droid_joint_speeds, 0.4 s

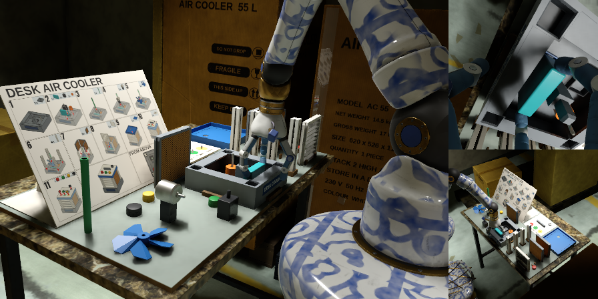R joints 27 37 -14 106 16 39 -51, 423 -278 77, 2 1 -100, 100 0 2, 87, tips 0 -53 147, 45 22 146, -46 23 146. Torso joints 538. Base. Camera 45 583 437, 47 -82 -32, -85 -52 6

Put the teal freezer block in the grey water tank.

[0.02, 0.05, 0.02, 0.00, 0.02, -0.06, -0.02, 0.49, 0.000, 0.000, 0.000, 0.000, 0.000, 0.000, 0.000, 0.000, 0.000, 0.000, 0.000, 0.000, 0.000]
